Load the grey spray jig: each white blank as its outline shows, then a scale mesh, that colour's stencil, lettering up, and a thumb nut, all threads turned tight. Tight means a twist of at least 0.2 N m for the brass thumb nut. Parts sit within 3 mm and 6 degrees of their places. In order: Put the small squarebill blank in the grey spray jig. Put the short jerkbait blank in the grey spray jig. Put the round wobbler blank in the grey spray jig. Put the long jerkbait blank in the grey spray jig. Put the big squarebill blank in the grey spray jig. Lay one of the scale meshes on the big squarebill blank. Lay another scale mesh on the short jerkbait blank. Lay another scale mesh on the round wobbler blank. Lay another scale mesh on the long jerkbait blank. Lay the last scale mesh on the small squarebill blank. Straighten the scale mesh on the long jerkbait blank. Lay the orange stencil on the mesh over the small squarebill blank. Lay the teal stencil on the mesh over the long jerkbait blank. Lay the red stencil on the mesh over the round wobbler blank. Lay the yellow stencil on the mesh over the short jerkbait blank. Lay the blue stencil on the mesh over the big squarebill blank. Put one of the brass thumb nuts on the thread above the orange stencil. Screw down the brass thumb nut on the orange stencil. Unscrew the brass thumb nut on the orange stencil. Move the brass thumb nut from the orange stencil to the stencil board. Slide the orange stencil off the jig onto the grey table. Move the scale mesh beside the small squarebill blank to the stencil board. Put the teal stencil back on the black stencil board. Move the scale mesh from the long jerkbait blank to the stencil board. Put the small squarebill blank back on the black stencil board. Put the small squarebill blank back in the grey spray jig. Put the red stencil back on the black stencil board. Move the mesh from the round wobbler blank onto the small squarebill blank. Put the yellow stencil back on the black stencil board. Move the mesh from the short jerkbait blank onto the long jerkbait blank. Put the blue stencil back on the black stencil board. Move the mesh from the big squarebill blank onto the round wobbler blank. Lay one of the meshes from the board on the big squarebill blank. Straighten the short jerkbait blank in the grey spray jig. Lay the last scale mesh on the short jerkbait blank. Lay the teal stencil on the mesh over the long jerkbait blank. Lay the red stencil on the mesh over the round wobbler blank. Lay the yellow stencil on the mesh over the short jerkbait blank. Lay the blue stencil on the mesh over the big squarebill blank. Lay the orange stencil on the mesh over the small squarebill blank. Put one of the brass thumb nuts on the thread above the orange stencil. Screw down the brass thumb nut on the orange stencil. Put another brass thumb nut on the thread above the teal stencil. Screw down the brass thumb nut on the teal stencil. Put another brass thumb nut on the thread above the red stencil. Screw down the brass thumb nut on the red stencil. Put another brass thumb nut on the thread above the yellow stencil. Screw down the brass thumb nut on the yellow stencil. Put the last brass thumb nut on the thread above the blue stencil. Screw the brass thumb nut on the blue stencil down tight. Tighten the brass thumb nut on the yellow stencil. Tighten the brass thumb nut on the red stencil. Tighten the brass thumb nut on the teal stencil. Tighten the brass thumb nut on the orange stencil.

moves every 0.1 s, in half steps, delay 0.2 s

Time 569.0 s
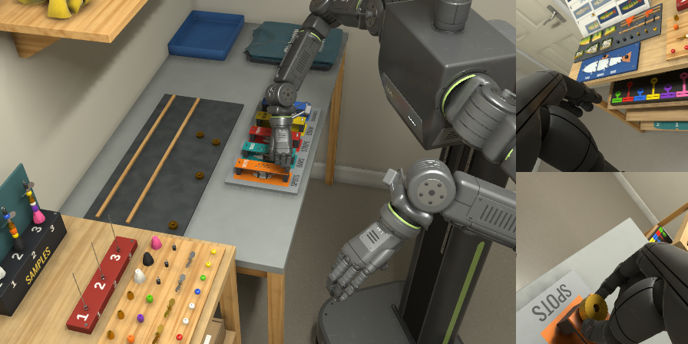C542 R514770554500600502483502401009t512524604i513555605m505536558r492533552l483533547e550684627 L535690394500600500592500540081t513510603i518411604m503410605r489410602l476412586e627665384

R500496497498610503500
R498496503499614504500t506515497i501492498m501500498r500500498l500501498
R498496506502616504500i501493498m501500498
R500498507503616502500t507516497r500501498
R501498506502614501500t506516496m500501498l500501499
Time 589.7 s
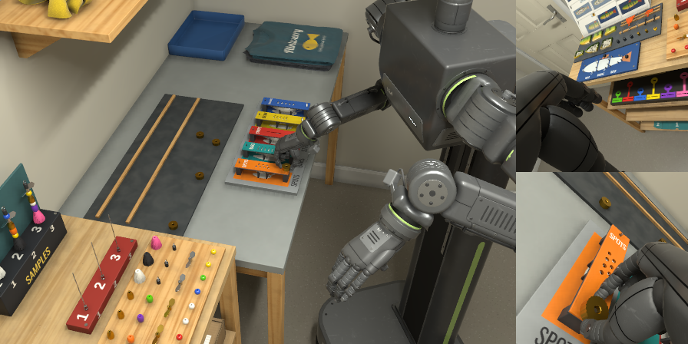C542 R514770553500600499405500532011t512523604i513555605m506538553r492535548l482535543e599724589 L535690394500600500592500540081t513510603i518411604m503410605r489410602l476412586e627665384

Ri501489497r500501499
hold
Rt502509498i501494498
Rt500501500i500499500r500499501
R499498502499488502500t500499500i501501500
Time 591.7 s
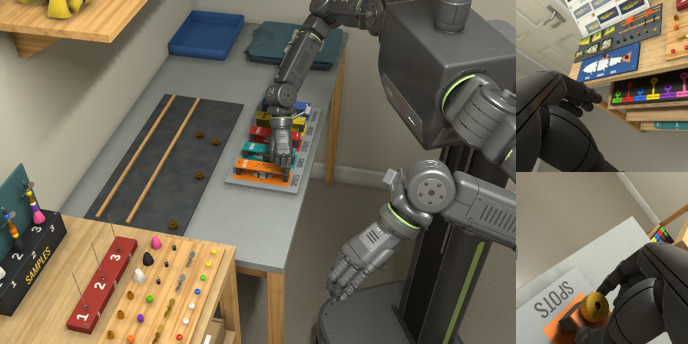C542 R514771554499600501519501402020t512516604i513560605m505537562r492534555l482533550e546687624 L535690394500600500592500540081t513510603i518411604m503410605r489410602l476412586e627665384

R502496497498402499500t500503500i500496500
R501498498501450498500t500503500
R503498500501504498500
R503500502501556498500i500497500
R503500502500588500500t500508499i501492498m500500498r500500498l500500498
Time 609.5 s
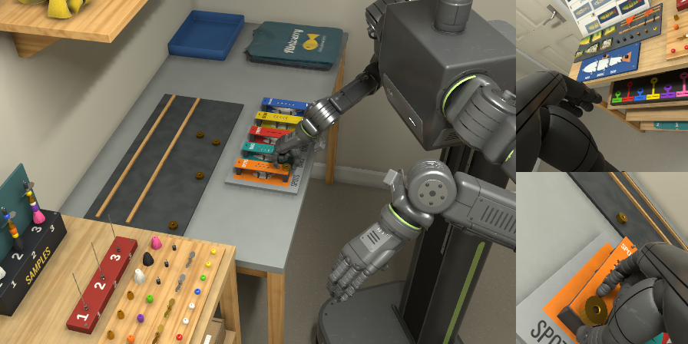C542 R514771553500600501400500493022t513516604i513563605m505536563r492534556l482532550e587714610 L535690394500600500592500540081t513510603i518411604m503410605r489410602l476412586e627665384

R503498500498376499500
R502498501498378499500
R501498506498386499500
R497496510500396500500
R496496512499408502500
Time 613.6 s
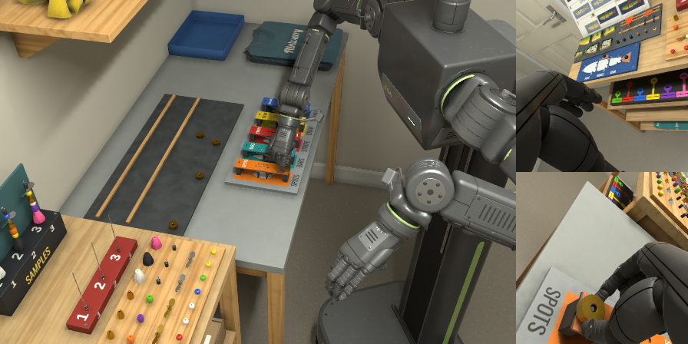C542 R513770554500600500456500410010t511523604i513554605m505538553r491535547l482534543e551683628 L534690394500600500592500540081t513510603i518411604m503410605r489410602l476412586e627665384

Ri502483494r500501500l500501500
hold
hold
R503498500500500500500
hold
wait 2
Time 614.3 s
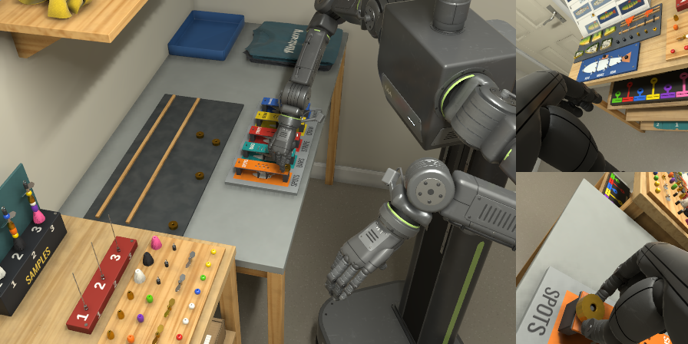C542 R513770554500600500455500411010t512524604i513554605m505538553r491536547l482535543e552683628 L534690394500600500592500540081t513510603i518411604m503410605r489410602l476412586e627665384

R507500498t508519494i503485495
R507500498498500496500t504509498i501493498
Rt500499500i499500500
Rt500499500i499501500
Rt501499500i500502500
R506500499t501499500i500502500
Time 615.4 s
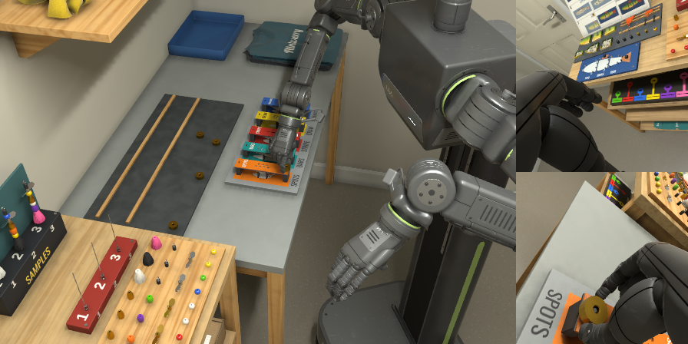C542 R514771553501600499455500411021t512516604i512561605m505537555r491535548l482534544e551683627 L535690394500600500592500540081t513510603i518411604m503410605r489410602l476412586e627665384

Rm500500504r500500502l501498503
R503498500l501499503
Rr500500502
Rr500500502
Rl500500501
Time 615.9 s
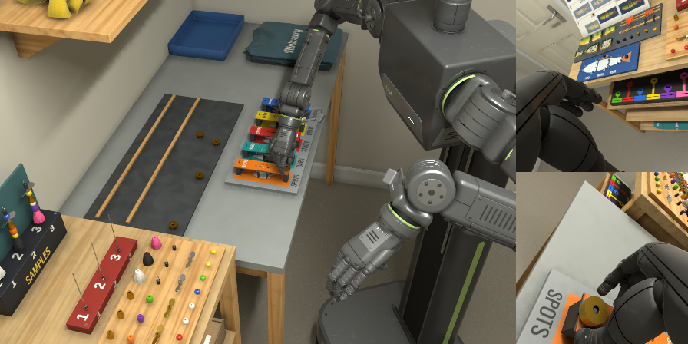C542 R514770553501600499455500411024t513514604i512564605m505536562r491534553l482533549e551683627 L535690394500600500592500540081t513510603i518411604m503410605r489410602l476412586e627665384

Rr500500501
Rr500500501
hold
Rt500503500i500498500
Rt501509499i501492499m500500499r500500499l500500499
R502500501500486500500t500504500i500497500m500501500r500499500l501500500
R502500501500462503500t500499500i500501500m500500501r500500501
R500500503502440504500m500500501r500500501l500500501
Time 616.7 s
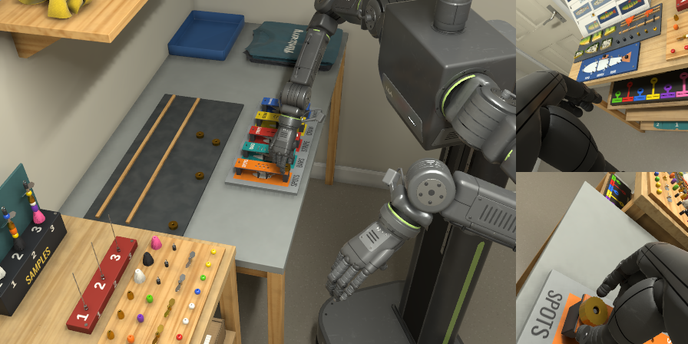C542 R514771553502600500457500410016t513520604i513559605m505537562r492534555l482533549e551683627 L535690394500600500592500540081t513510603i518411604m503410605r489410602l476412586e627665384

R499500502500428503500
R500498500499436502500
R502496497497458500500
hold
hold
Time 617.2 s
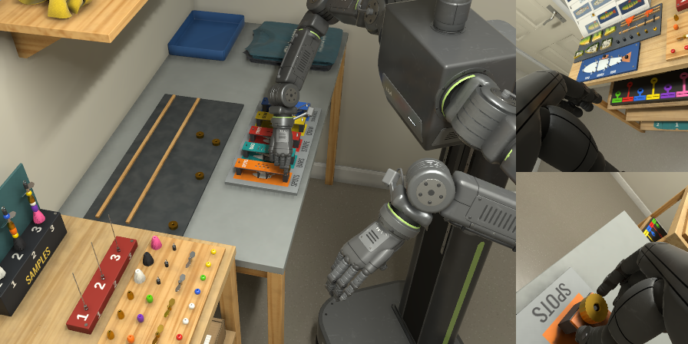C542 R514771553500600500498500400021t513516604i513563605m505537563r492534556l482533550e545683625 L534690394500600500592500540081t513510603i518411604m503410605r489410602l476412586e627665384

hold
hold
R500500500500500497500t500503500i500498500
Rt500505500i500493500
R502498501500500497500t500505500i500490500
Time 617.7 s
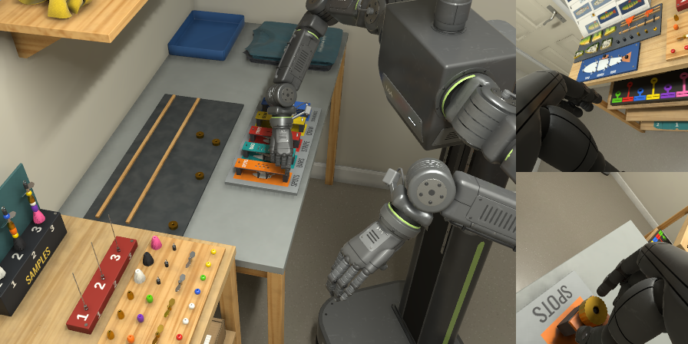C542 R514771553500600500500500400021t513516604i513563605m505537563r492534556l482533550e545683625 L535690394500600500592500540081t513510603i518411604m503410605r489410602l476412586e627665384

R502498501t500504500i500496500
Rt500504500i500496500
R502500501500502500500t500499500i500501500
R502500501500508500500t500507498i501493498m500500499r500500499l501500499
R502500501500516503500t501515496i502485496m500500497r500500497l501500498
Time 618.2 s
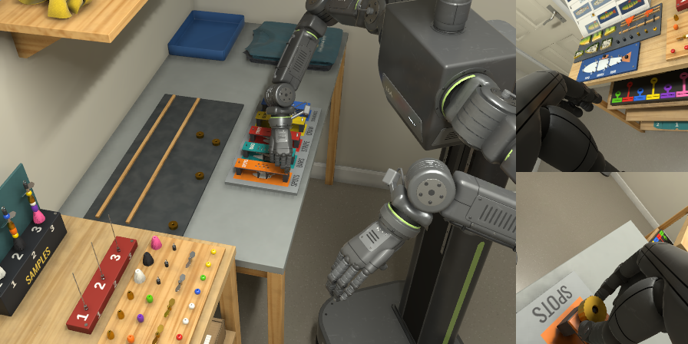C542 R514770553501600500500500400013t513521605i513556605m505537563r492534556l482533550e545683625 L535690394500600500592500540081t513510603i518411604m503410605r489410602l476412586e627665384

R502500501500526503500t502520494i503480493
R502500501500534503500m500500497l501500498
R502498501500540500500t503520494i503480493m500500497r500500498l501500498
R502498501500540500500r500500498
R500498503500536500500t506520494i503481493m500500497r500500498l500500498
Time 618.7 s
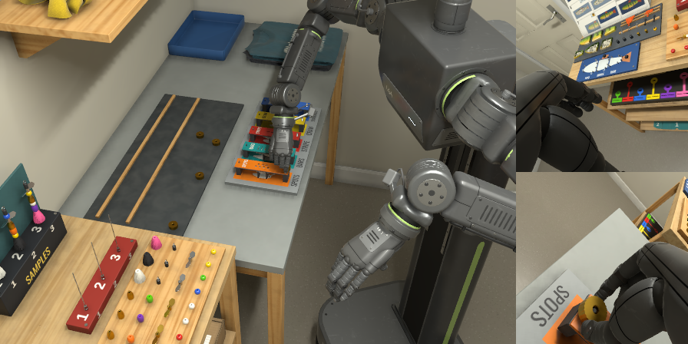C542 R514771553500600500481500402010t510523604i513554605m505537559r492534553l483533548e547682626 L535690394500600500592500540081t513510603i518411604m503410605r489410602l476412586e627665384

R500500503499528502500r500500498l500500498
R499500502499518502500
Rt509520493m500500498r500500498l500500498
hold
Rt511521494m500500498r500501498l500501499
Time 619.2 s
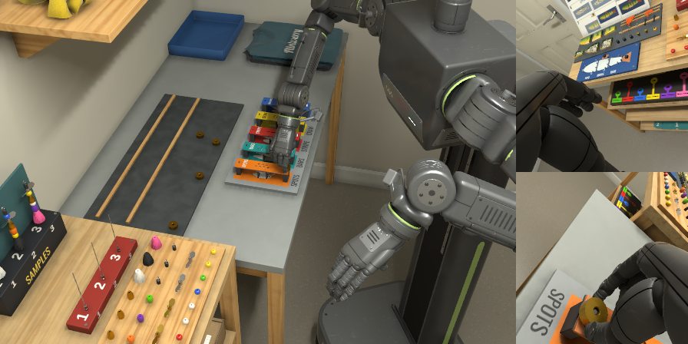C542 R514771553500600500464500407010t508523604i514553605m506537555r492534550l482533545e549682627 L535690394500600500592500540081t513510603i518411604m503410605r489410602l476412586e627665384

R499498504500502500500
hold
Rt512521493m500501499r500501499l500501499
R499500502500504500500
R499500502500508500500
R500500503500512500500t513521493r499501499l500501500
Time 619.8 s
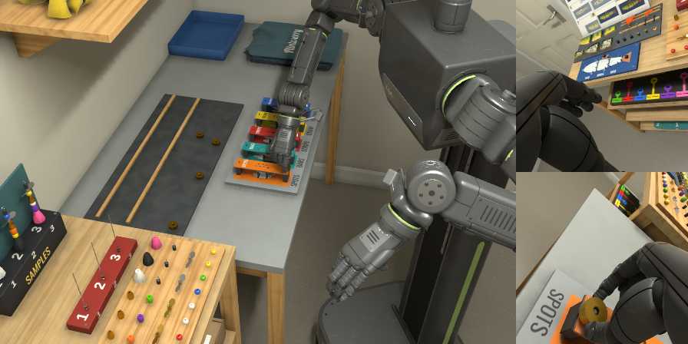C542 R514770553500600500463500407010t508523604i514553605m506538553r492535548l482534543e549682627 L535690394500600500592500540081t513510603i518411604m503410605r489410602l476412586e627665384

R503500502500516500500
R506498499500514500500
hold
hold
hold
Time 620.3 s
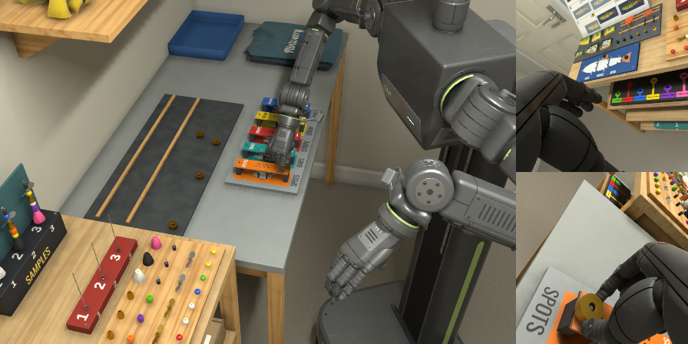C542 R513770554500600500455500411009t512524604i513553605m506538553r491536547l482535543e551682628 L534690394500600500592500540081t513510603i518411604m503410605r489410602l476412586e627665385

hold
R503498500500500500500
hold
hold
hold
R507500498t508517495i502485495
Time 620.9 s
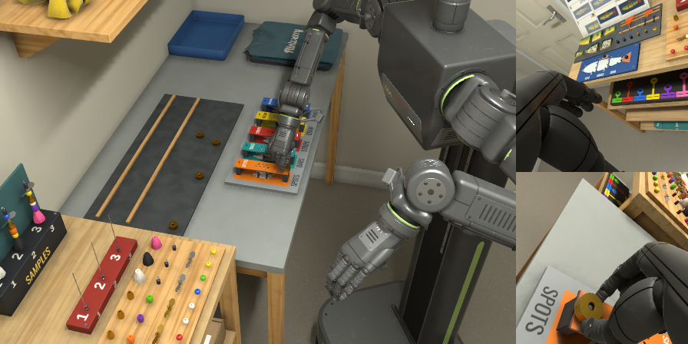C542 R513770554500600500455500411009t512524604i513553605m506538553r491536547l482535543e551682628 L534690394500600500592500540081t513510603i518411604m503410605r489410602l476412586e627665384

R510500497500500497500t504507498i501494498
Rt500499500i500501500
hold
Rt501498500i500501500
Rt502498500i501501500
Rt502496500i501503500
Rt501492500i500509500m500499504r500500501l500500502
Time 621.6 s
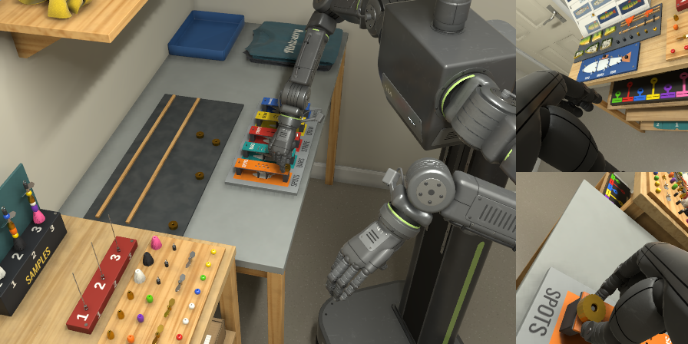C542 R514771554501600500455500411014t511521604i513556605m506538553r491536547l482535543e551682627 L535690394500600500592500540081t513510603i518411604m503410605r489410602l476412586e627665384

Rt501494500m500498506r500498505l500498504
Rt500496500i499505500m500499507r500499504l500499503
Rt500499500m500500505r501498504l501498504
R503498500498500499500t500501500i500499500m500501504r500499504l501499503
Rr500499504
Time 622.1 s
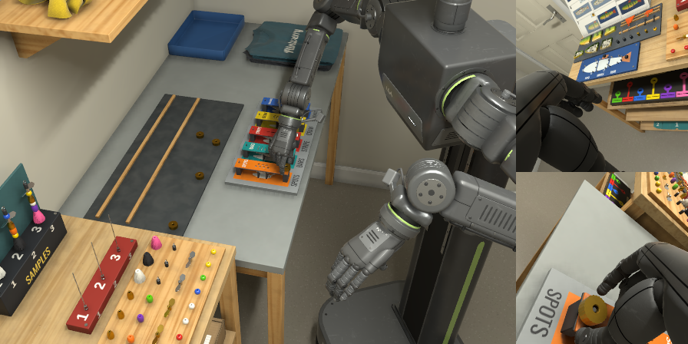C542 R514771554501600500455500411024t513514604i513565605m506536559r491534551l481534546e551682627 L534690394500600500592500540081t513510603i518411604m503410605r489410602l476412586e627665384

R503500500498486499500i500499500r500500503
R503500500502462501500l500500501
R502500501500440503500
R502498501500426503500
R501496498499436502500
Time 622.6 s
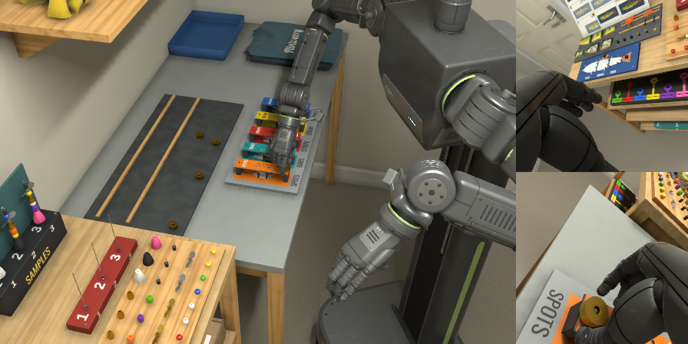C542 R514771553501600500467500406023t513515604i513564605m506537562r492533555l482533549e547681627 L535690394500600500592500540081t513510603i518411604m503410605r489410602l476412586e627665384

R502496497497458500500
hold
hold
hold
hold
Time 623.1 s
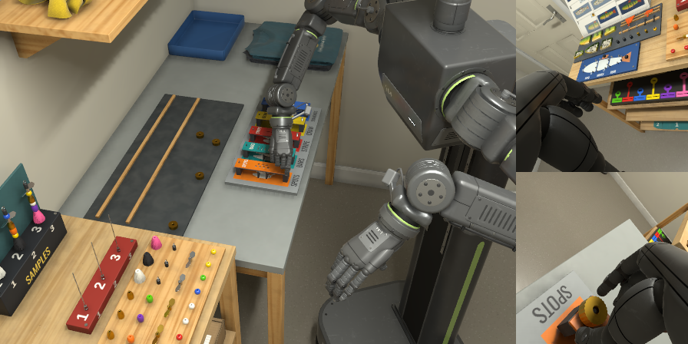C542 R514771553500600500500500400023t513515604i513564605m506537562r492533555l482533550e544682625 L534690394500600500592500540081t513510603i518411604m503410605r489410602l476412586e627665384

Rt500502500i500497500
R499498502501500498500t500508500i500492500
Rt500504500i500495500
Rt500507499i501494499m500500499r500500499
Rt499500500i500498500m499500500r500501500
R503500500500502500500t500503500i500496500
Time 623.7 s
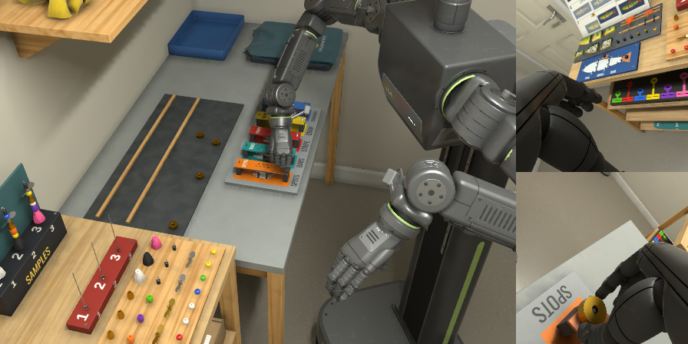C542 R514770553501600500500500400015t513520604i513558605m506537562r492533555l482533550e544682625 L534690394500600500592500540081t513510603i518411604m503410605r489410602l476412586e627665384

R503500500499508502500t500498500m500500501
R502500501500516503500t501505499i501495499
R503500502500526503500t501513497i502489496m500500498r500500498l501501498
R502500501502534501500t502520494i503482493
R502500501500538500500m500500497r500500498
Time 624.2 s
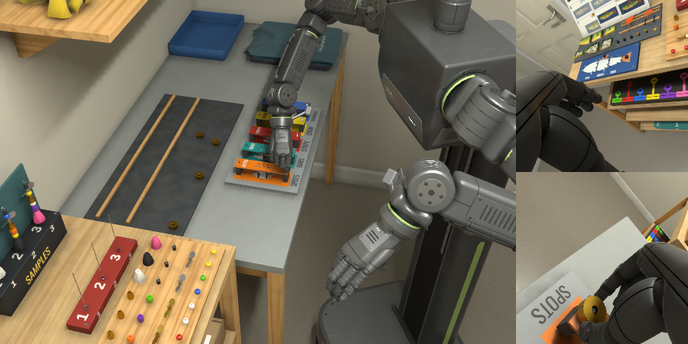C542 R514771553500600500492500400011t512522604i513555605m505537562r492534555l482533549e545681626 L534690394500600500592500540081t513510603i518411604m503410605r489410602l476412586e627665384

R502498501500540500500t503519494i502481493m500500497r500500498l500500498
R502498501499536502500t505519494r500500498
R502498501499530502500m500500497r500500498l500500498
R499498502t508519494i503482493r500500498l500500498
hold
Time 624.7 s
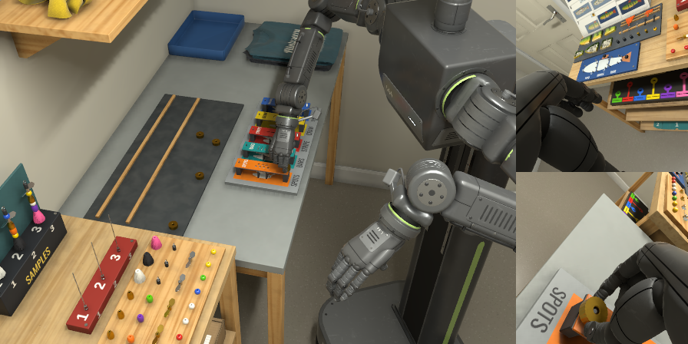C542 R514771553500600500467500406010t508523604i513554605m505537558r492534552l482534546e548681627 L535690394500600500592500540081t513510603i518411604m503410605r489410602l476412586e627665384

R499498502500504500500t510520494m500500498r500500498l500501498
hold
Ri500482493m500500498r500500498l500501498
hold
R502498501500504500500t511520494m500501498r500501498
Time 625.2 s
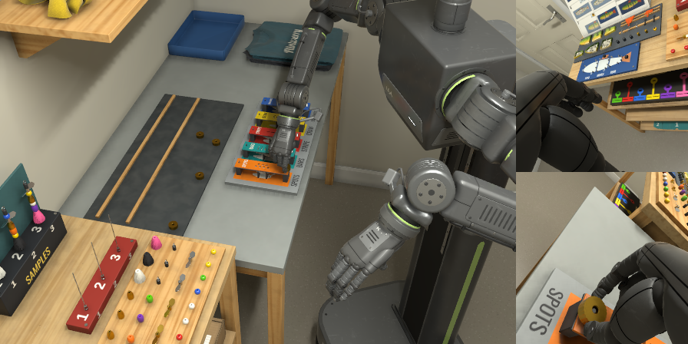C542 R514770553500600500463500407010t509523604i515554605m505537555r492534549l482535544e548681627 L535690394500600500592500540081t513510603i518411604m503410605r489410602l476412586e627665384

R503500502500508500500
R504500501500512500500
R506500499500514500500
R507498498500512500500i503483494r499501499
hold
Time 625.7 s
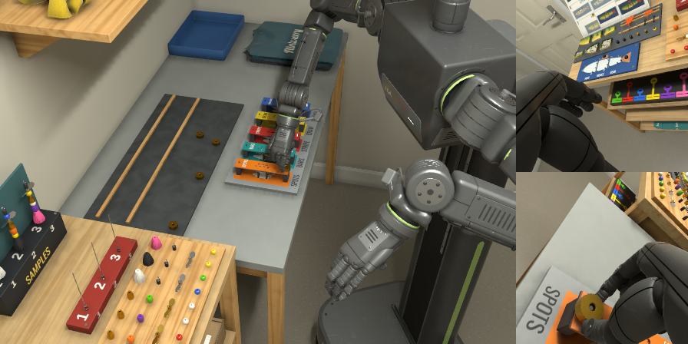C542 R513770554500600500458500409010t512524604i513553604m505538553r492535547l482535543e549681627 L534690394500600500592500540081t513510603i518411604m503410605r489410602l476412586e627665384

R507500498498504499500
hold
hold
hold
R503498500500500500500
hold
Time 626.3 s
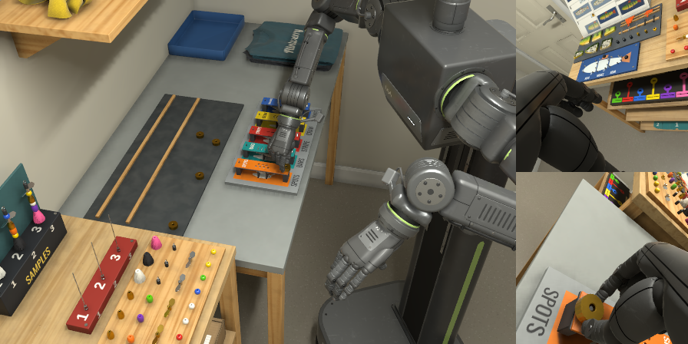C542 R513770554500600500455500411010t511523604i513553605m505538553r491536547l482535543e550682627 L534690394500600500592500540081t513510603i518411604m503410605r489410602l476412586e627665384

hold
hold
R503498500500500500500
hold
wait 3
R507500498t504510497i501492497
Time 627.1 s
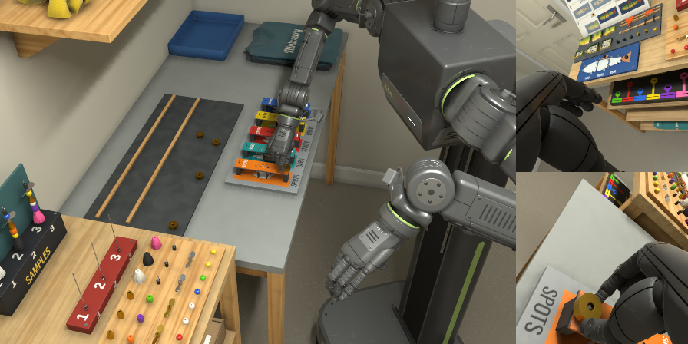C542 R513770554500600500455500410009t512524604i513553605m505538553r491536547l482535543e549682627 L534690394500600500592500540081t513510603i518411604m503410605r489410602l476412586e627665384

R510500497500502497500t499500500i500499500
Rt500499500i500501500
Rt501499500i500501500
Rt502498500i500502500
Rt502498500i500502500
Rt502492500i500508500m500499503r500499503l500500502
Ri500508500m500500505l500499503
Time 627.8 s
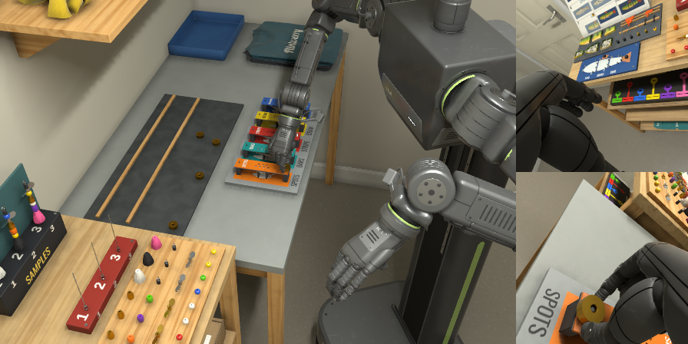C542 R514770554501600500455500411014t511520604i513556605m505538553r491536547l482535543e550682627 L535690394500600500592500540081t513510603i518411604m503410605r489410602l476412586e627665384

Rt501495500m500500505r500498506l500498505
Rt500499500m500500505r500500504
R503500500500512500500t500502500i500499500m500499504r500500502l500500503
R503500500500536500500i500499500m500499504r500500502l501500501
R504500501502558501500l501500501
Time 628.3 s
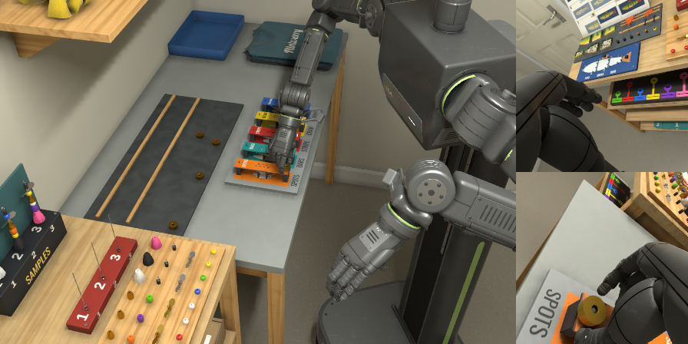C542 R514770553501600500454500411025t513514604i513564605m505537559r491534553l481533548e550682627 L534690394500600500592500540081t513510603i518411604m503410605r489410602l476412586e627665384

R502498501500572503500l501500501
R500498503499564504500r500500502l500500501
Rl500500501
R500498503499518502500
hold
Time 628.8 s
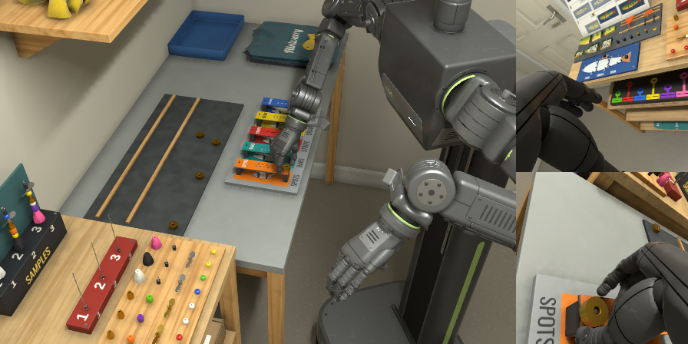C542 R514771553501600499423500436022t513515604i513563605m505536562r491534555l482533549e559689627 L535690394500600500592500540081t513510603i518411604m503410605r489410602l476412586e627665384

hold
hold
R501500498t500502500i500498500
R502502497t500508500i500492500
Rt500506500
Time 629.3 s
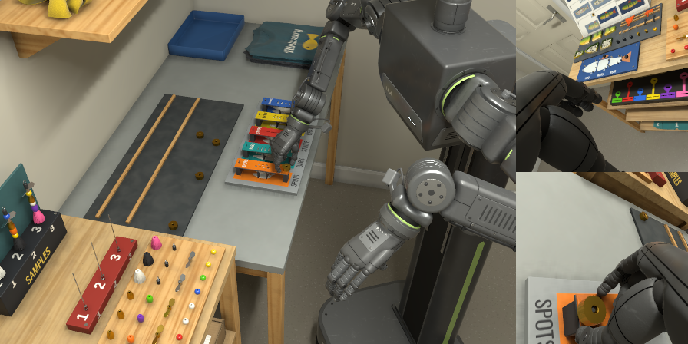C542 R514770554500600499420500439022t513516604i513563605m505536562r491534555l482533550e560689627 L535690394500600500592500540081t513510603i518411604m503410605r489410602l476412586e627665384

Rt500508499i500493499m500500499r500500499
Rt501516496i502486496m500500498r500500497l501500498
Rt503526491i504478491m500500497
Rt503522492i503482493m500500497
R500498500t503523491i502481492m500500497r500500498l501500498
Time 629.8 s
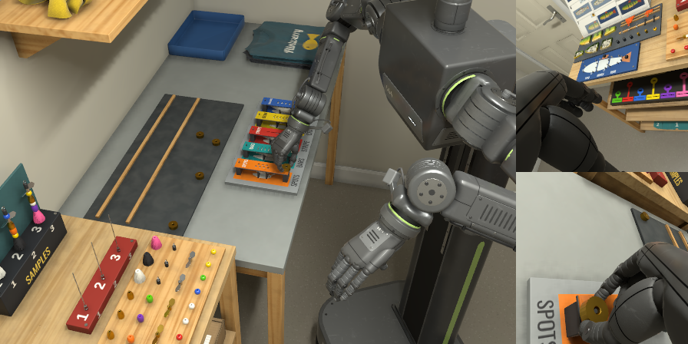C542 R514771553500600499420500439010t512522604i514554604m505536560r491534553l482533548e560690627 L535690394500600500592500540081t513510603i518411604m503410605r489410602l476412586e627665384

Rt503525490i501479491m500500497r500500498
Rt503522492i501482493r500500498l500500498
Rt503518494i501486495m500500497r500500498l500500498
Rt504521493i503483494r500500498
R500498500500504500500t505526490i504479491m500500498r500500498l500500498
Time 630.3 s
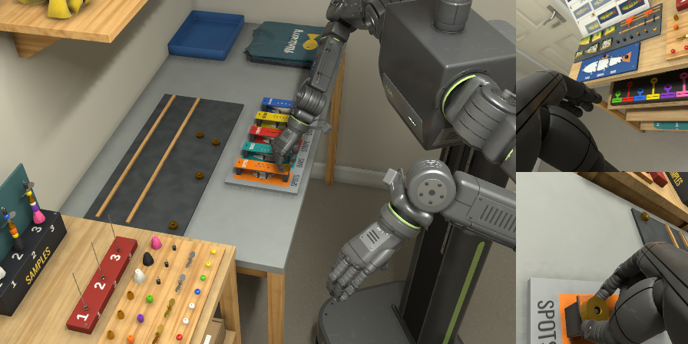C542 R514771553500600499421500439010t512522604i513553604m505536556r492534551l482533546e560690627 L535690394500600500592500540081t513510603i518411604m503410605r489410602l476412586e627665384

R500498500502510501500m500501498r500501498l500501498
R500498500502520501500t505529489i504476490
R499498502502528501500
R499498502502530501500
R500498503500528500500r500501499l500501499
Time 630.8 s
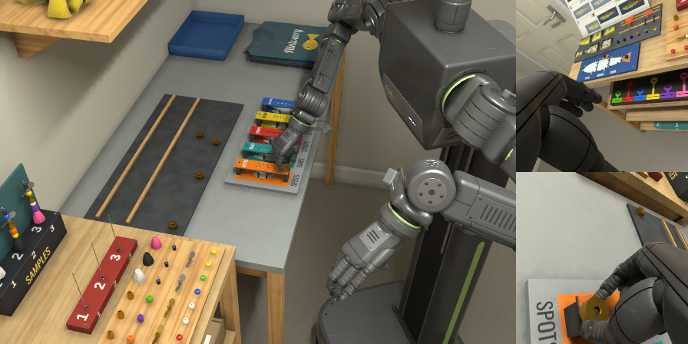C542 R514771553500600500415500447010t510522604i514553604m505537553r492535548l482534543e562692626 L535690394500600500592500540081t513510603i518411604m503410605r489410602l476412586e627665384

R500498503500520500500
R500500503500512500500t509530488
hold
hold
Rt511529488r500501499
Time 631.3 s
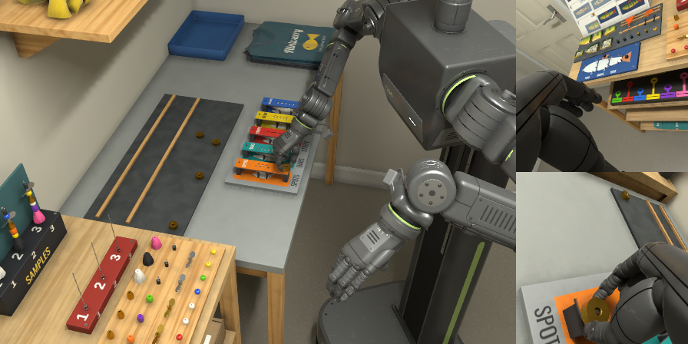C542 R514771553500600500409500458010t508523604i514553605m505537553r492535547l482535543e565695625 L535690394500600500592500540081t513510603i518411604m503410605r489410602l476412586e627665384

hold
R499498504500502500500
R499498504500506500500t512530488
R500498503500512500500
R500500503500516500500
R500500503500518500500
Rt513530487
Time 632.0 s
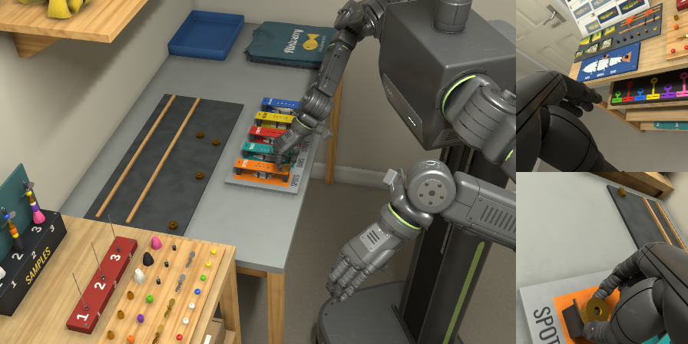C542 R514771553500600500407500463010t509523604i514553605m505537553r492536547l482535542e566697624 L535690394500600500592500540081t513510603i518411604m503410605r489410602l476412586e627665384

R499498504502508501500
R498500506t506527488
hold
Rt501526489
Rt496518493i504477489
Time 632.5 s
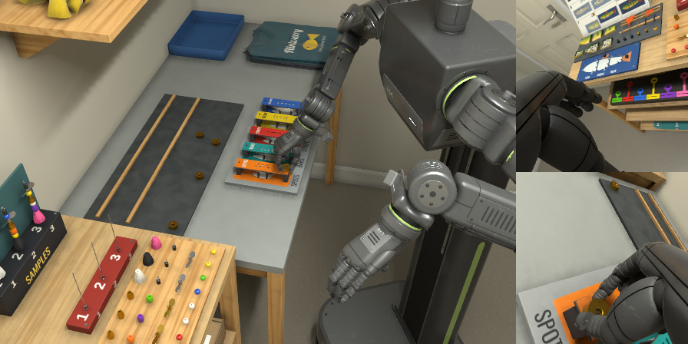C542 R514771552500600500405500468002t522530602i514552604m505537553r492536547l482535542e568699623 L535690393500600500592500540081t513510603i518411604m503410605r489410602l476412586e627665384

R504500505500500500500t492512495i504477489
Rt493505499
hold
Rt495505498i505478489
hold
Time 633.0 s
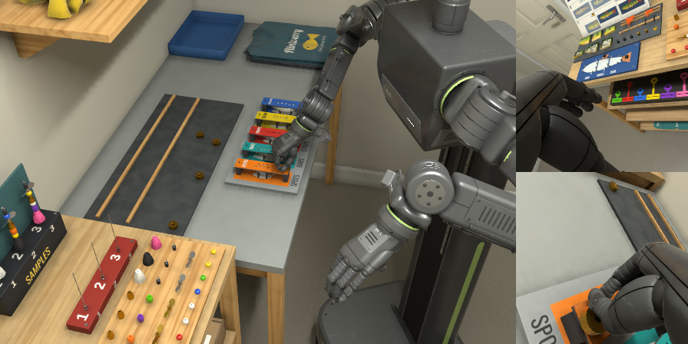C542 R513771552499600500405499469000t521547596i514548604m505537553r492536547l482535542e568699623 L534690394500600500592500540081t513510603i518411604m503410605r489410602l476412586e627665385

hold
R507500510498500499500
Rt494497502i503484493m500500501r500499501l500500501
R509500512500500497500t492481506i500501499m500498503r500498505l501499505
R507500510t492468507i499515501m500498507r500499505l501498504
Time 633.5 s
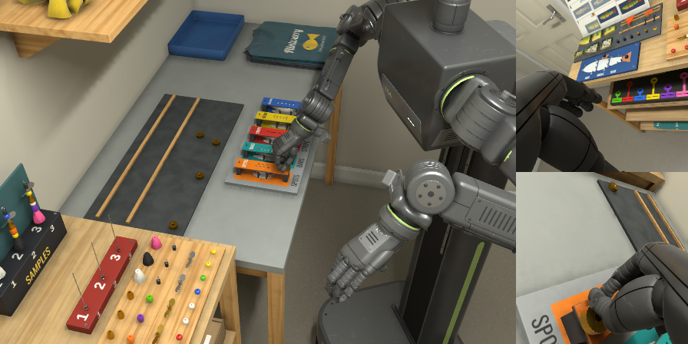C542 R513771552499600499405499469000t521548597i513548604m505537553r492536547l482535543e568699623 L534690393500600500592500540081t513510603i518411604m503410605r489410602l476412586e627665385

Rt491464507i499517501m500500508r500499507l501498506
Rt489459507i499515501
Rt487457506i500506500r500499503l500500503
Rt486454505i500501500
Rt484453502m500500501r500500501
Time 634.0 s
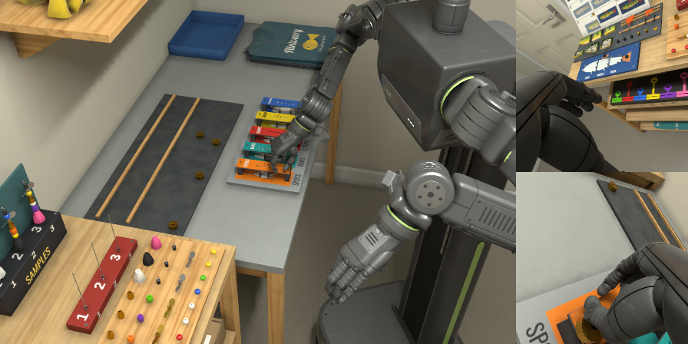C542 R512770552500600499405500469002t520536598i512565605m505537562r492534555l482533550e567698623 L534690393500600500592500540081t513510603i518411604m503410605r489410602l476412586e627665385

Rt484453500
R515508513t483454499
Rt483457498
Rt483460497
Rt483463496
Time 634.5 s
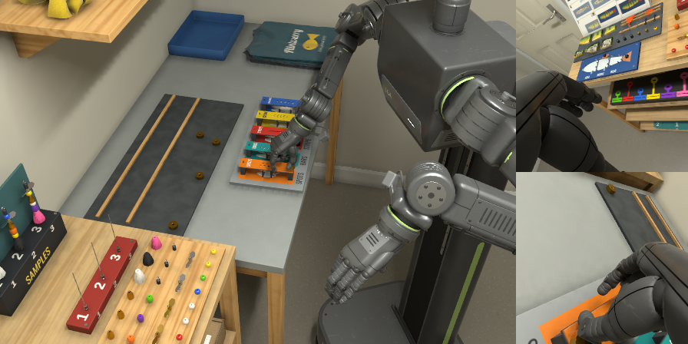C542 R512769552500600499405499469013t517526604i512565605m505537563r492534556l482533550e567698624 L534691393500600500592500540081t513510603i518411604m503410605r489410602l476412586e627665385

Rt483466496
Rt483468496
Rt483471497
Rt483473498
Rt484475498
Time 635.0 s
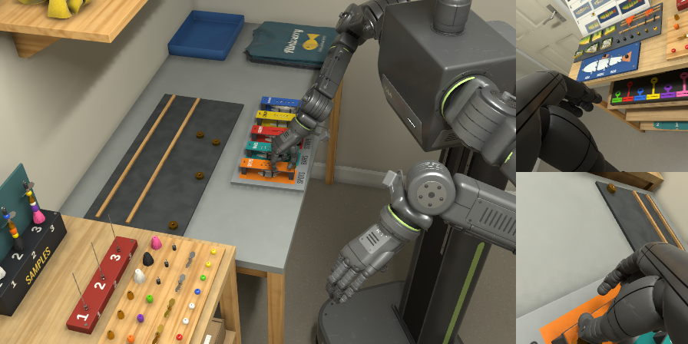C542 R513769552500600499405500469014t516525603i512565605m505537563r492534556l482533550e567698624 L534690393500600500592500540081t513510603i518411604m503410605r489410602l476412586e627665384

Rt484478498
Rt485480498
Rt485483498
hold
Rt486485499
